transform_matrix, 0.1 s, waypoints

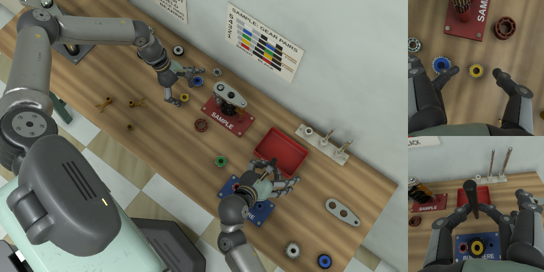R 532 -84 181, 81 15 -57, 18 -98 0, 9, tips 0 -16 145, 23 78 145, 0 10 146, -23 78 145. L 527 317 41, 16 -44 -88, -94 -34 0, 64, tips 0 42 145, 23 -100 131, 0 -40 147, -23 -100 131. Base. Camera 154 -229 1448, 22 26 -94, 76 -65 0
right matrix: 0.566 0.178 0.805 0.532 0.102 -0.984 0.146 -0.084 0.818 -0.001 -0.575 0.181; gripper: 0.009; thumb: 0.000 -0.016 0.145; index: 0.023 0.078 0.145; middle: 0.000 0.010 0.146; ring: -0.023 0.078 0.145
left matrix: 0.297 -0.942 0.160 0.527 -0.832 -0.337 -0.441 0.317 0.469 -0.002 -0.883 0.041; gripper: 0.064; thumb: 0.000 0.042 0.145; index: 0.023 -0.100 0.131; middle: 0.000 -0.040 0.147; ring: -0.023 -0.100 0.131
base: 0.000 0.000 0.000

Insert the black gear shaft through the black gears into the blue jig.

right matrix: 0.559 0.243 0.793 0.483 0.139 -0.970 0.199 -0.090 0.818 -0.001 -0.576 0.183; gripper: 0.000; thumb: 0.000 -0.001 0.138; index: 0.023 0.077 0.145; middle: 0.000 -0.014 0.134; ring: -0.023 0.077 0.146
left matrix: 0.292 -0.944 0.156 0.527 -0.833 -0.331 -0.443 0.317 0.469 -0.001 -0.883 0.041; gripper: 0.065; index: 0.023 -0.104 0.128; ring: -0.023 -0.104 0.128
